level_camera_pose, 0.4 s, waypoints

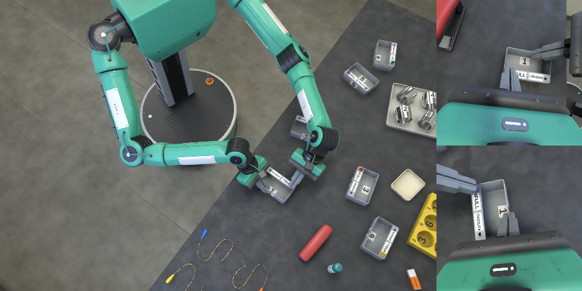R 103 1252 353, 46 81 -38, -63 0 -77, 2. L 200 1223 359, -39 79 -47, -77 0 63, 1. Base. Camera 1282, -5 92 38, 100 5 0
R526813338546581462437500423002 L550806340461579453423500563001 B500500500

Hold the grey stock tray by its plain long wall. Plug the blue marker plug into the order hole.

R526814338546581462437500423000 L550803340461579453423499563000
